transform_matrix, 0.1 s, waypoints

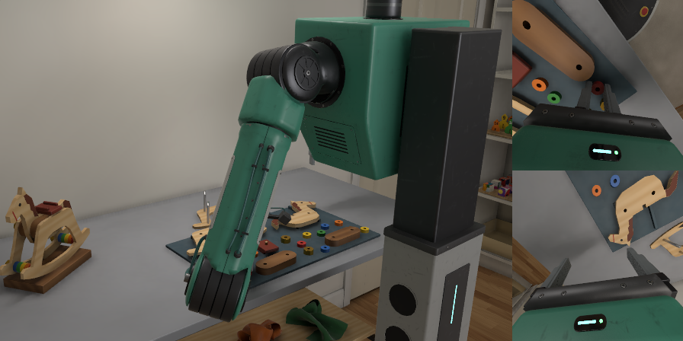R 446 -302 176, 0 0 -100, 36 93 1, 110. L 263 178 23, 0 -1 -100, -57 82 0, 22. Base. Camera -684 951 673, 73 -61 -31, -64 -77 2
right matrix: -0.934 0.357 0.004 0.446 0.357 0.934 0.005 -0.302 -0.002 0.006 -1.000 0.176; gripper: 0.110
left matrix: -0.823 -0.569 -0.003 0.263 -0.569 0.823 -0.006 0.178 0.005 -0.003 -1.000 0.023; gripper: 0.022
base: 0.000 0.000 0.000

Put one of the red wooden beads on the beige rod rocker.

right matrix: -0.934 0.356 0.005 0.446 0.356 0.935 0.001 -0.302 -0.004 0.003 -1.000 0.176
left matrix: -0.827 -0.562 -0.004 0.281 -0.562 0.827 -0.008 0.172 0.008 -0.004 -1.000 0.054; gripper: 0.012
